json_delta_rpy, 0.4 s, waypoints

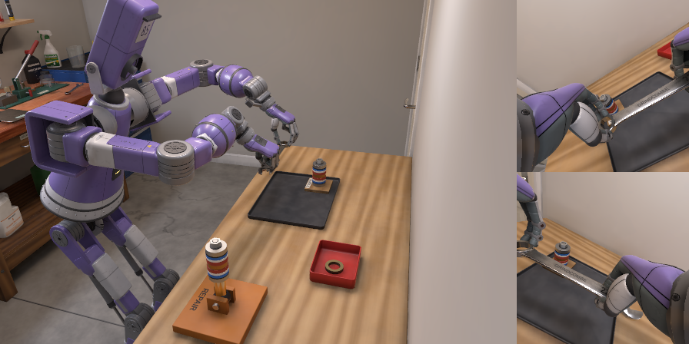R 522 168 149, 6 18 -98, 100 0 6, 0, tips 17 36 121, 17 49 123, 7 45 63, -10 44 56. L 522 345 174, 5 -7 -100, -100 0 -5, 25, tips 15 -26 124, 24 -67 125, 6 -65 125, -10 -43 55. Base. Camera 894 -1026 775, -29 84 -45, 95 31 -4

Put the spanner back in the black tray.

{"right": {"position": {"x": 1.4, "y": 13.2, "z": -84.9}, "rotation": {"roll": 0.5, "pitch": -0.1, "yaw": -0.5}, "thumb": {"thumb_x": 1.4, "thumb_y": 19.1, "thumb_z": -7.5}, "index": {"index_x": 3.5, "index_y": -17.2, "index_z": -8.5}, "middle": {"middle_x": 0.0, "middle_y": -0.5, "middle_z": 0.4}}, "left": {"position": {"x": 1.7, "y": 12.6, "z": -85.5}, "rotation": {"roll": 0.2, "pitch": -0.1, "yaw": -0.3}, "grip": 0.10, "thumb": {"thumb_x": -1.2, "thumb_y": -27.0, "thumb_z": -9.0}, "index": {"index_x": -1.9, "index_y": 16.3, "index_z": -5.4}, "middle": {"middle_x": 0.0, "middle_y": 10.2, "middle_z": -4.0}, "ring": {"ring_x": 0.0, "ring_y": 0.0, "ring_z": -0.1}}, "base": {"forward": 0.0, "left": -0.1, "turn_left": 0.0}}
